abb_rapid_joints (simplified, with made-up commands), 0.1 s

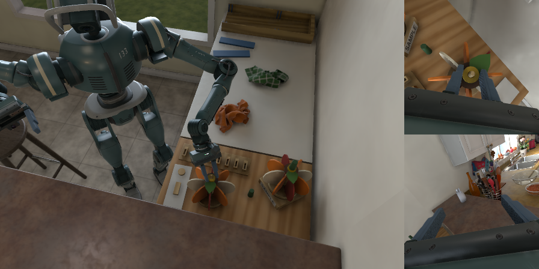R joints 50 127 -24 143 50 -25 -92, 399 -333 1367, 99 7 -9, 6 -99 -15, 110. L joints 67 42 -80 100 -138 65 58, 581 162 969, 60 -8 -79, -12 -99 1, 32. Torso joints 469. Base. Camera 1001 -129 1967, -50 30 -81, 52 85 0
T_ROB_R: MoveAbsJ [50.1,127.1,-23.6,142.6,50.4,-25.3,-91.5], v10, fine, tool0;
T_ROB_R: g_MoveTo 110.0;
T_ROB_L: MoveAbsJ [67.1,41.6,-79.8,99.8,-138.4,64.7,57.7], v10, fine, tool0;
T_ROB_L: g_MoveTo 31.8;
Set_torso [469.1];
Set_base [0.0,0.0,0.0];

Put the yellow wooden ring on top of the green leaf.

T_ROB_L: g_MoveTo 44.8;
Set_base [-0.1,0.0,0.0];
